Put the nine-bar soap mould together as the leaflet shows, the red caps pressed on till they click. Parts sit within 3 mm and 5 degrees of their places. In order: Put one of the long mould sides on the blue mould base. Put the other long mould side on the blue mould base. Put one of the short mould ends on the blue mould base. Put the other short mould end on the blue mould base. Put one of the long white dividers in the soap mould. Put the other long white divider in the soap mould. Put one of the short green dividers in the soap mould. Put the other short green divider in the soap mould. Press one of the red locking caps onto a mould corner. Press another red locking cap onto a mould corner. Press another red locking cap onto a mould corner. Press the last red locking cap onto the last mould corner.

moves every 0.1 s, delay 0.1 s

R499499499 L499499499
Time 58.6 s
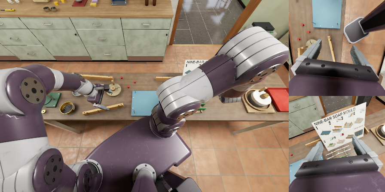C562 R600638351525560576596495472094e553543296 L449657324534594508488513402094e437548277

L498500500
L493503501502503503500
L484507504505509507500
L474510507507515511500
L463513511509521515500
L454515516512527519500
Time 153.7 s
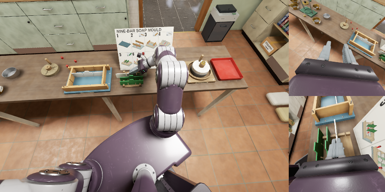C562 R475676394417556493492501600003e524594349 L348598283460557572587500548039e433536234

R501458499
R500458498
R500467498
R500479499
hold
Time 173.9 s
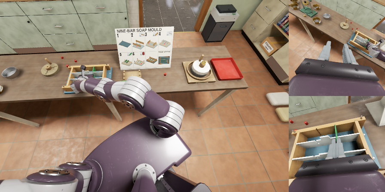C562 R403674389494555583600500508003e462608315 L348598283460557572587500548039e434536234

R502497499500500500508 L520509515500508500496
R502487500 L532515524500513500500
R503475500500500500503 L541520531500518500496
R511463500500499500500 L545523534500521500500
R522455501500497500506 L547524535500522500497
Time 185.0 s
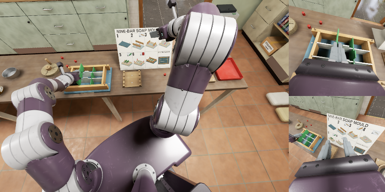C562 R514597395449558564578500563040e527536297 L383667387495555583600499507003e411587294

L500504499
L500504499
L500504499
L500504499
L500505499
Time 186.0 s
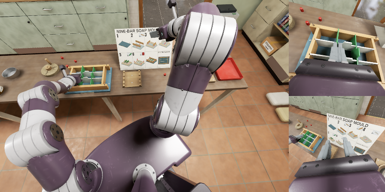C562 R514597395449558564578500563040e527536297 L383672386495555583600499507003e411592294

L500505499
L500504499
L500503498
L500504498
L500505499
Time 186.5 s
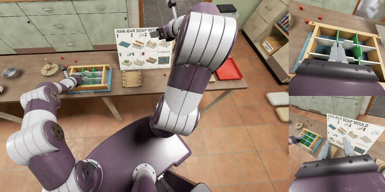C562 R514597395449558564578500563040e527536296 L383675386495555583600499507003e411594295

hold
L500499499
hold
hold
hold
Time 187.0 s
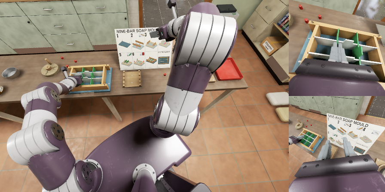C562 R514597395449558564578500563040e527536297 L383676387495556583600499507003e410595295

hold
hold
R504509499 L501499499500500500510
R509522499500501500497e505501512 L501497499500500500508e500501500
R515536500 L501488499e501491499
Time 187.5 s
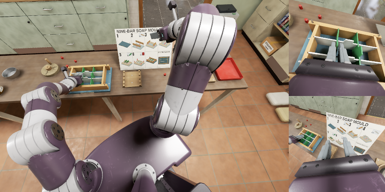C562 R515599395449558563578500563040e527537297 L383676386495556583600499507013e411595295

R519547501499502499500 L500476498
R522553501499502499500 L497464490500499500500
R522552501500502499497 L493455481500498500509
R522555500500502499500 L489457467500496500500
R522554500500503499500 L485464456499495500505
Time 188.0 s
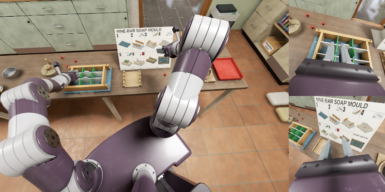C562 R525627396451559564579500561034e534544310 L381659381493555583600499509020e411581290

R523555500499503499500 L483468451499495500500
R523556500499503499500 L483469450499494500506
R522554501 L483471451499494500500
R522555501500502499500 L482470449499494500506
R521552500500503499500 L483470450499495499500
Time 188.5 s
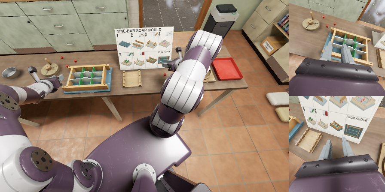C562 R537657397453560565581501558034e545562325 L372642355483556581598500520037e413561272

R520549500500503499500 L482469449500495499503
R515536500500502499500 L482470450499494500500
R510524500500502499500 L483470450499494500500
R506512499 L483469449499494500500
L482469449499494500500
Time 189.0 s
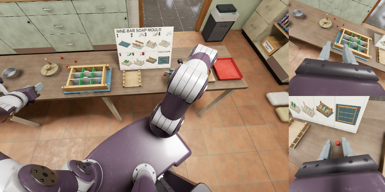C562 R545678397455560566583501556034e554581332 L363626328475556579595500531040e418547254

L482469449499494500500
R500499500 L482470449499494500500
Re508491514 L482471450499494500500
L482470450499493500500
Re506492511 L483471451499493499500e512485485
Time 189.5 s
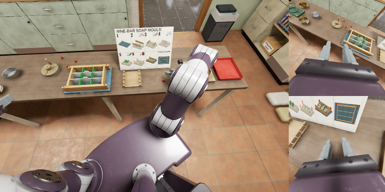C562 R546678398456560566583500555034e555581333 L354609302466557575591500541040e426537240

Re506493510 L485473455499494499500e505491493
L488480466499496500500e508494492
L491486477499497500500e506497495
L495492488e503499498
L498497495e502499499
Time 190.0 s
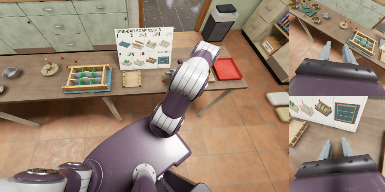C562 R545679397456560566583500555034e557580336 L348598284461558572588500548040e431533235

Le501499500
hold
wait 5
R498499496500495500500
R497499491500490500500
R495499486500483500500 L500500499
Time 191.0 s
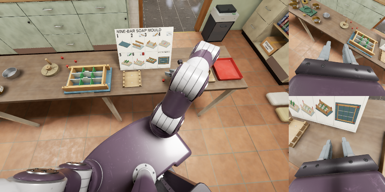C562 R545679397454560565582500558034e557580336 L348598283461558571587500548040e432533235

R493499481500478500500
R494500479500476500500
R495500480500477501500
R496500484500482501500
R497499490500487500500
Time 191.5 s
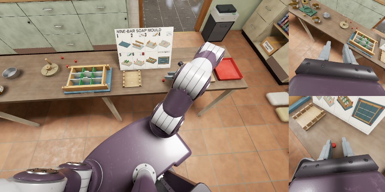C562 R542679388433560544555500584034e563582337 L348598283461558572588500548040e431533235

R498499494500493500500
hold
R499499499
hold
hold
hold
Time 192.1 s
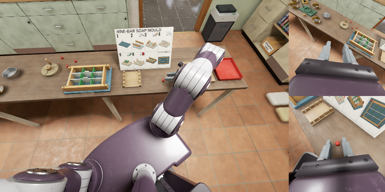C562 R542679385428560536545500590034e564583338 L348598283461558571587500548040e432533235

R492506502
R485512504499500500500
R485516504
R489517503
R495517502500500500500
R498514500
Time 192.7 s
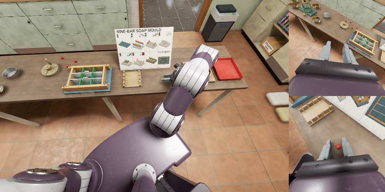C562 R536685387428560535544501590034e562588341 L348598283461558571588500548040e432533234

R500508499
R500503499
hold
hold
R500499499500500500466
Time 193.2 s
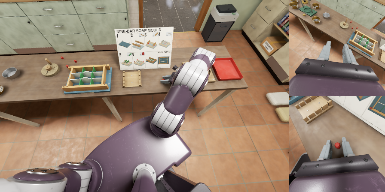C562 R536690387428560535544501590034e562592342 L348598283461558571588500548040e432533235

hold
hold
hold
R500498500
R499492500
R499484499
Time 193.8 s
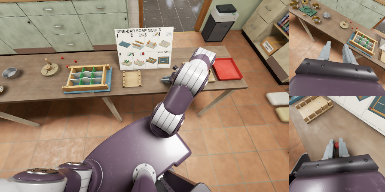C562 R536689387428560535544501590017e562592342 L348598283461558571587500548040e432533234

R500476498
R500471499
R499475499
R499483499
R500491500
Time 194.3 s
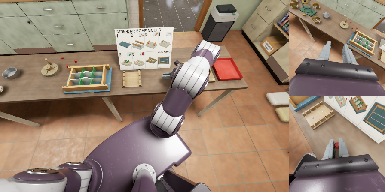C562 R536678387428560535545501590017e560582340 L348598283461558571587500548040e432533235

hold
hold
hold
R488497496500499500500
R474495494501497500500
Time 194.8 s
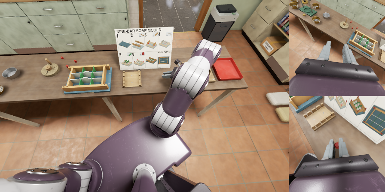C562 R535676387428560534544501590017e560581339 L348598283461558571588500548040e431533234

R458493492501494500500
R446491489500492500500
R441490487500491500500
R439490487500491501500
R439490487500491501500
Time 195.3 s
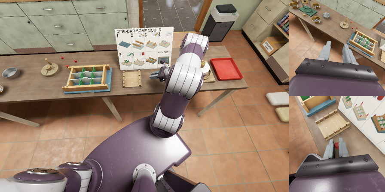C562 R512673383425561527534500594017e546574341 L348598283460558571587500549040e432533235

R438489486501491501500
R439489487501491501500
R440489487500491501500
R440489487500491501500
R440490487500492501500
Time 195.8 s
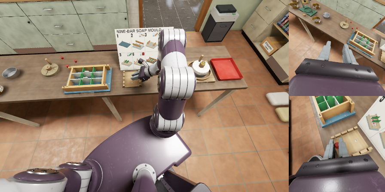C562 R476667375421560513516500599017e525569340 L348598283460558571587500549040e432533235

R439489487501492501500
R439489486501492501500
R440489487500492501500
R441491487500492501500
R448498489500492501500
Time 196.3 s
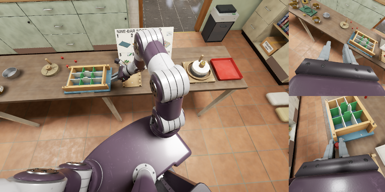C562 R443662368420560501501500600017e505567336 L348599283460558571587500549040e432533235

R458507491500493501500
R475515494
R490518498
R499512499
R501504500
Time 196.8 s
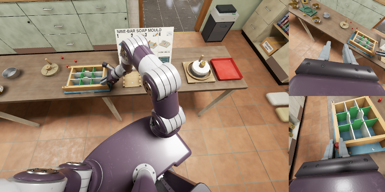C562 R428669365420560494493500600017e494574337 L348599283461558571587500548040e432533234

hold
hold
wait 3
R502500500
hold
hold
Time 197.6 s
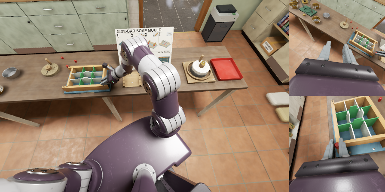C562 R428669365420560495494500600017e493575338 L348599283461558571587500548040e432533235

hold
R501499500
R501499501
R500500502
R500502501
R500504500
R501504500
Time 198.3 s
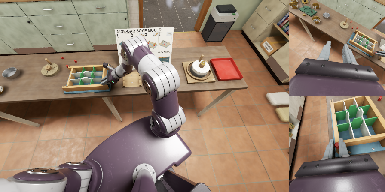C562 R428670366420560495493500600017e493576338 L348599283461558571587500548040e432533235

R501504499
R501504499
R501505500
R502504500 L501499500
R502504500
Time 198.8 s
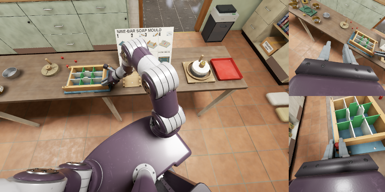C562 R428673366420560495494500600017e493579339 L348599283461558571587500548040e432533235

R502505500
R502507500
R502508500
R502500500500500499500
hold
